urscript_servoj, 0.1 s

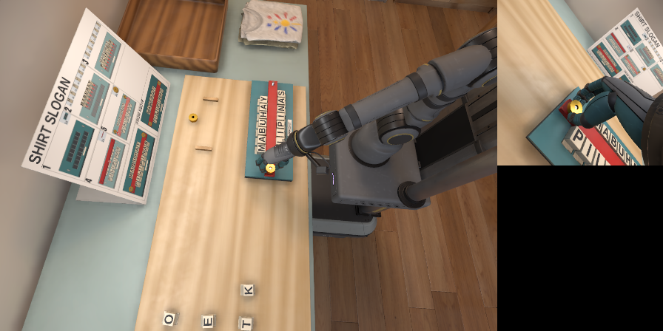R joints -1 -10 23 131 -13 23 27, 409 150 61, -1 1 -100, 99 15 0, 21, tips 13 23 104, 20 57 105, 6 56 106. Torso joints 358. Base. Camera 498 425 739, -4 -38 -93, -100 -7 7
servoj([-0.0235, -0.1770, 0.3957, 2.2837, -0.2302, 0.4090, 0.4670])
rq_move(189)
set_thumb([0.013, 0.023, 0.104])
set_index([0.020, 0.057, 0.105])
set_middle([0.006, 0.056, 0.106])
set_torso([0.358])
set_base([0.000, 0.000, 0.0000])

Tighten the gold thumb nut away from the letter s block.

servoj([0.0808, -0.1193, 0.6363, 2.2178, -0.6473, 0.6548, 1.2560])
rq_move(235)
set_thumb([0.013, 0.029, 0.102])
set_index([0.020, 0.054, 0.104])
set_middle([0.005, 0.051, 0.104])
set_base([0.000, 0.000, 0.0001])
